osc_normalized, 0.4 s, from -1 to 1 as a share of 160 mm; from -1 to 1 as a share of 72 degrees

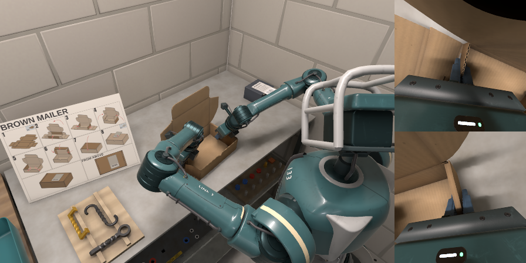R 536 -100 25, 51 4 -86, 5 -100 -1, 12. L 523 121 17, 26 7 -96, 28 -96 0, 3. Base. Camera -59 533 825, 57 -48 -67, -65 -76 0

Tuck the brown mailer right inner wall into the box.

[-0.003, 0.005, -0.087, 0.002, -0.032, 0.003, 0.82, 0.000, 0.000, 0.000, 0.000, 0.000, 0.000, 1.00, 0.000, 0.000, 0.000]
